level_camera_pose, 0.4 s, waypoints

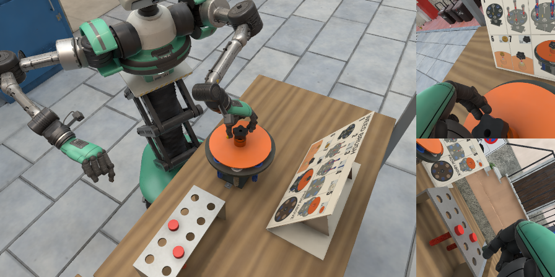R -342 715 482, 20 87 -44, 92 -32 -21, 27, tips 15 18 124, 15 76 125, 7 44 74, -10 40 66, -21 39 60. L 66 742 668, 0 100 -1, -91 -1 -41, 55, tips 15 -11 124, 23 -82 125, 6 -82 125, -10 -40 66, -21 -39 60. Base. Camera 966, -4 76 65, 100 5 0
R415679371520587456592468479027t500500500i500500500m500500500r500500500l500500500 L517685417500600499409499459055t500500500i500500500m500500500r500500500l500500500 B500500500

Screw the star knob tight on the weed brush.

R415679371520587455592468479027i500501500m500500499 L516685417499600500415499448056t500501500i500501500l501500500
